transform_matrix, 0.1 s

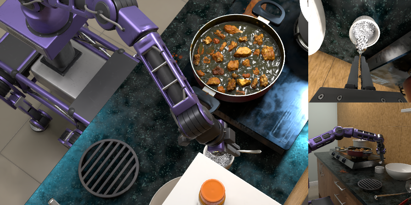R 767 -64 105, 37 25 -89, -54 84 1, 5. Camera 928 -499 1444, -29 29 -91, 81 58 -7
matrix: -0.751 -0.544 0.375 0.767 -0.482 0.839 0.252 -0.064 -0.452 0.009 -0.892 0.105; gripper: 0.005

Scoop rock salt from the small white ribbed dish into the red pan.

matrix: -0.782 -0.491 0.384 0.764 -0.427 0.871 0.245 -0.054 -0.455 0.028 -0.890 0.152; gripper: 0.000
